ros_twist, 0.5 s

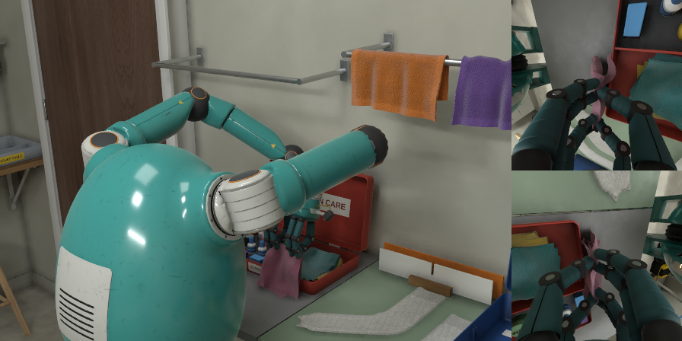R 404 -31 116, -37 3 -93, -93 -1 37, 0, tips 0 -12 145, 12 4 146, -12 1 147. L 407 45 118, -37 -4 -93, 93 0 -37, 0, tips 0 9 144, 12 -4 145, -12 -4 146. Base. Camera -799 -1033 846, 69 65 -31, 68 -73 -4

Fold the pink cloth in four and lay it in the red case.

right_twist: {linear: {x: 0.010, y: 0.001, z: -0.003}, angular: {x: 0.00, y: 0.00, z: 0.00}}
right_gripper: {position: 0.000}
right_thumb: {thumb_x: 0.000, thumb_y: 0.000, thumb_z: 0.000}
right_index: {index_x: 0.000, index_y: 0.000, index_z: 0.000}
right_middle: {middle_x: 0.000, middle_y: 0.000, middle_z: 0.000}
left_twist: {linear: {x: 0.010, y: -0.001, z: -0.003}, angular: {x: 0.00, y: 0.00, z: 0.00}}
left_gripper: {position: 0.000}
left_thumb: {thumb_x: 0.000, thumb_y: 0.000, thumb_z: 0.000}
left_index: {index_x: 0.000, index_y: 0.000, index_z: 0.000}
left_middle: {middle_x: 0.000, middle_y: 0.000, middle_z: 0.000}
cmd_vel: {linear: {x: 0.000, y: 0.000}, angular: {z: 0.000}}
